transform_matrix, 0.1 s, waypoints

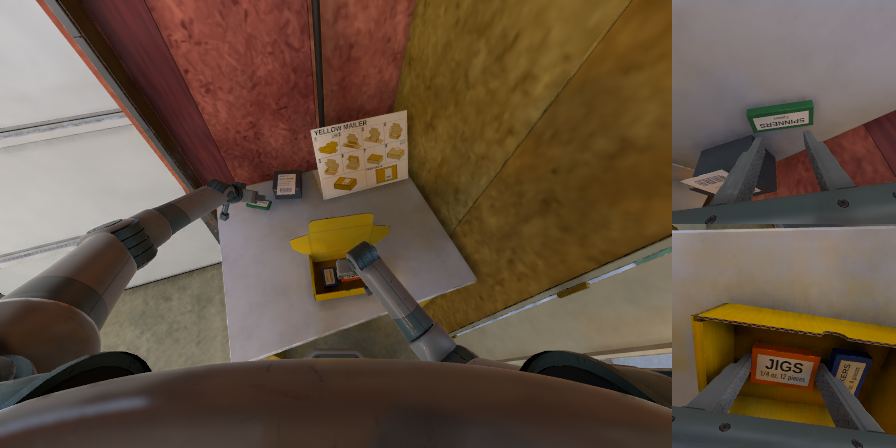R 466 -62 21, 21 4 -98, -16 99 0, 88. L 792 341 62, 57 -12 -81, 21 98 0, 56. Base. Head 0 57. Camera 125 2 893, 54 0 -84, 0 -100 0
right matrix: -0.965 -0.164 0.205 0.466 -0.159 0.987 0.038 -0.062 -0.209 0.004 -0.978 0.021; gripper: 0.088
left matrix: -0.792 0.207 0.574 0.792 0.167 0.978 -0.122 0.341 -0.587 -0.001 -0.810 0.062; gripper: 0.056
base: 0.000 0.000 0.000
head: -0.002 0.999

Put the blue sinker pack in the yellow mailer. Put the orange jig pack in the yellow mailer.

right matrix: -0.966 -0.154 0.206 0.466 -0.152 0.988 0.030 -0.062 -0.208 -0.002 -0.978 0.021; gripper: 0.098
left matrix: -0.792 0.207 0.574 0.793 0.167 0.978 -0.122 0.341 -0.587 -0.001 -0.810 0.063; gripper: 0.096
head: 0.009 0.990
